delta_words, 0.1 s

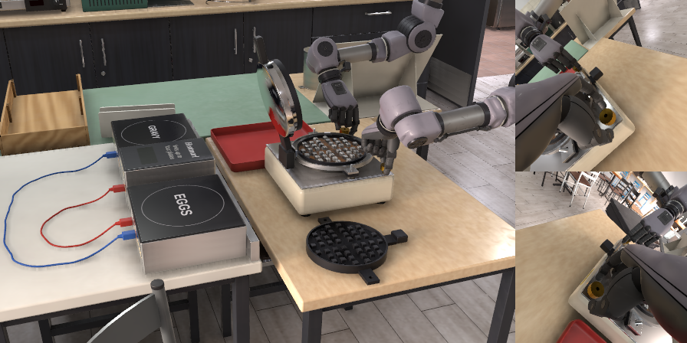R 242 640 1532, 0 100 0, 46 0 -89, 22, tips 15 21 124, 23 72 125, 5 43 74, -11 40 66, -27 38 59. L 310 640 1303, 1 100 0, 12 0 -99, 22, tips 15 -21 124, 23 -72 125, 5 -43 74, -11 -40 66, -27 -37 59. Base. Camera 747, 0 45 89, 100 0 0

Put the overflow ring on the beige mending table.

R up 9 open 1t499499500i500500500r500500499l500500500 L up 9 open 1t500501500i500500500m500500500r500499499l500499499 B500500500
